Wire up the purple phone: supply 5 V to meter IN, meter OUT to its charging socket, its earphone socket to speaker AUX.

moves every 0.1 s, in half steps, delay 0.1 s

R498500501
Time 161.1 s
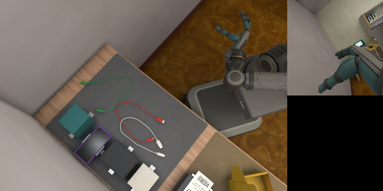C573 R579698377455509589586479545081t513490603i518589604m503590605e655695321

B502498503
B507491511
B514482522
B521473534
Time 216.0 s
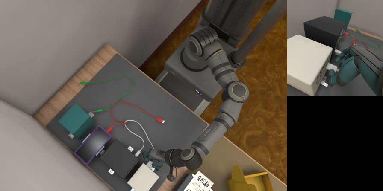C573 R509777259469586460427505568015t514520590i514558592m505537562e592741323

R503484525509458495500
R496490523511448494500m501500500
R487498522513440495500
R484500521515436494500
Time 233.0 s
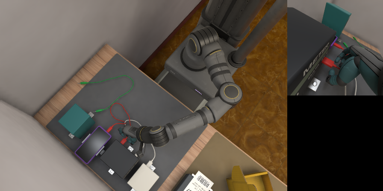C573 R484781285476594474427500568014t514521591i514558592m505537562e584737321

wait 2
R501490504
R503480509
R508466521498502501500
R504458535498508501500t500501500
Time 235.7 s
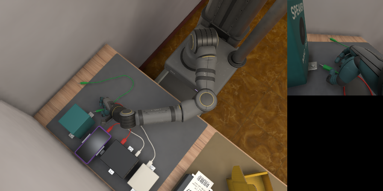C573 R454787320448585488478500598011t514523590i514556591m505537563e563748318

R487522499t501502500i500498500
R493518498t501505500i501496500
R496514500i500496500
R498508501i500496500
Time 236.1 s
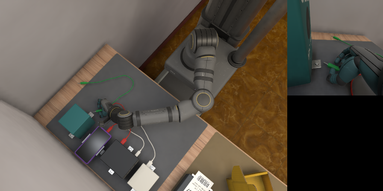C573 R452790319449585488477500597009t514524590i515555591m505537563e560749318

Ri500496500
R501504502i501496500
Rt500502500i501495500
hold
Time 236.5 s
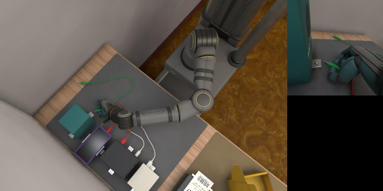C573 R452791319448585487477500597003t515527590i515550591m505537563e560750318

R498504501t499503500i500496500
Rt499502499i500498499m500500499
Rt500508496i501493496m500500497
Rt501513493i502488492
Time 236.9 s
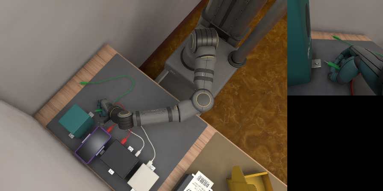C573 R452791319448585487477500597002t515528590i516548591m505537562e560750318

Rt501514492i503487492m500500497
R498498501t501514493i502487492m500500497
R498488501
R502472499498496501500m500500497
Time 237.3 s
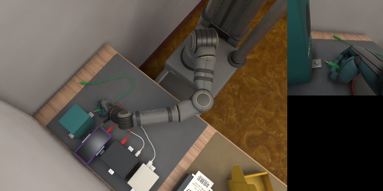C573 R451791319449585487477500597000t515530589i516547591m505537559e560750318

R508452499496492500500t501512494i502488493
R518438497491484499500t501507497i501492496m500500497e535458496
R528436494488474496500t501505498i501494497e546442498
R533446490485464493500i501494497m500500498e549436501
